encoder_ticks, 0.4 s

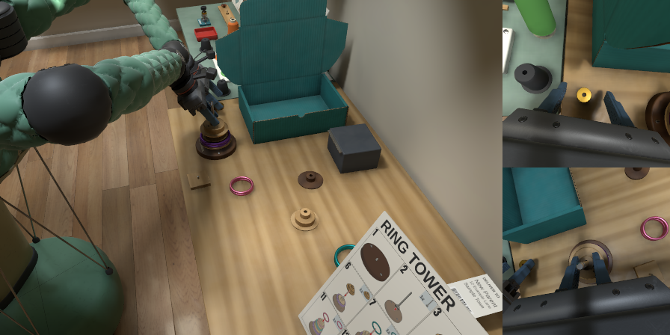R joints 106 3 -111 108 -112 65 94, 660 264 106, 47 16 -87, 33 -94 0, 24. L joints 91 84 -109 133 -139 65 -102, 619 463 35, 57 15 -81, 26 -97 0, 70. Torso joints 554. Base. Camera 963 -679 816, -15 72 -68, 98 18 -2
3257,2084,790,3272,770,2788,3116,24,3079,3008,809,3566,463,2788,886,70,554,0,0,2048

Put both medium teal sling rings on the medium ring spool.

3255,2084,788,3273,766,2788,3118,48,3079,3008,808,3566,462,2788,886,70,554,0,0,2048
